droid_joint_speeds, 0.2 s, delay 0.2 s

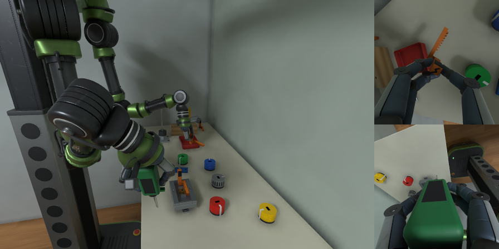R joints 62 1 129 51 -110 158, 324 -436 256, 8 37 -93, -100 9 -5, 36, tips 0 -27 145, 12 26 146, -12 26 146. L joints -13 1 108 18 -101 87, 498 141 112, 27 32 -91, -24 -89 -39, 0, tips 0 11 144, 12 -14 147, -12 1 142. Torso joints 699. Base. Camera 365 -823 538, 12 93 -34, 99 -12 0

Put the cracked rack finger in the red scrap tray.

[0.00, 0.00, 0.00, 0.00, 0.00, 0.00, 0.83, 0.000, 0.000, 0.000, 0.000, 0.000, 0.000, 0.000, 0.000, 0.000, 0.74, -0.05, 0.01, 0.32, 0.36, 0.88, 1.00, 0.000, 0.000, 0.000, 0.000, 0.000, 0.000, 0.000, 0.000, 0.000, 0.000, 0.000, 0.000, 0.00]
